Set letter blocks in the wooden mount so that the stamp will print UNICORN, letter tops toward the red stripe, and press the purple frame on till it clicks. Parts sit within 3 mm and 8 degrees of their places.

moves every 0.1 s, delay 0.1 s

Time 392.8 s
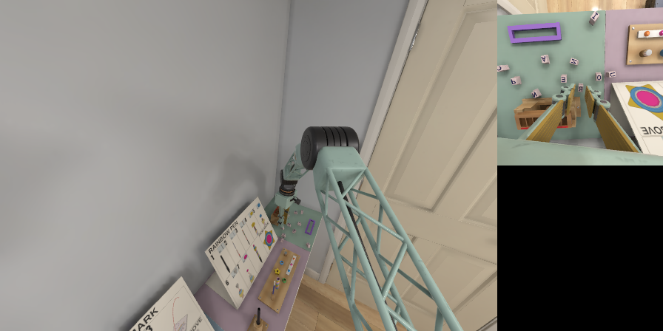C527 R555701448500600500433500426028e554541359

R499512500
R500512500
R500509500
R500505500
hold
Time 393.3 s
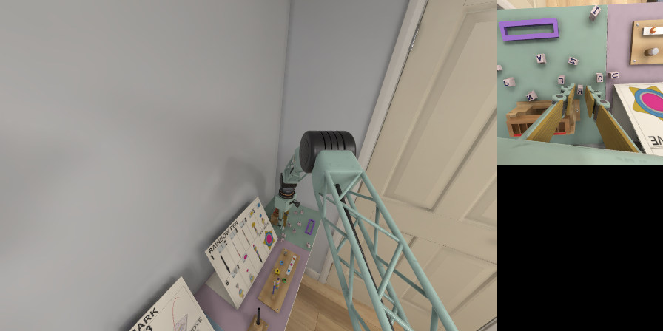C527 R555707448500600500433500426028e554544360

R500500500500500500472
hold
hold
hold
hold
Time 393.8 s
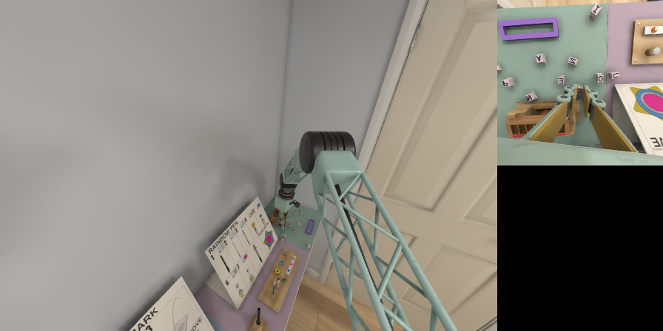C527 R555707448500600500433500426013e554544360

hold
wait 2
R500497500
R500492500500498500500
R499482501500492500500
R499472503500485500500
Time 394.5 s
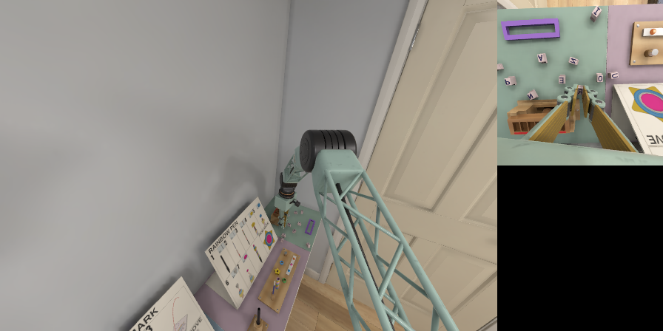C527 R555705448500600500435500424013e554543360

R498466506499475500500
R498465508499468500500
R498472508499464500500
R498480508499463500500
R498491509499463500500
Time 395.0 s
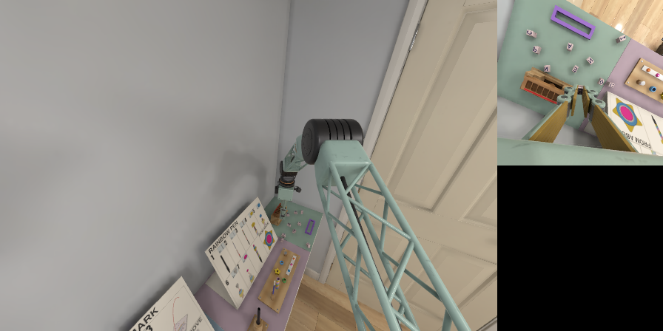C527 R554687452500600500491500400013e553535356

R498497509500463500500
R498501509500463500500
R498500508501463500500
R498500508501463500500
R498500508501463500500
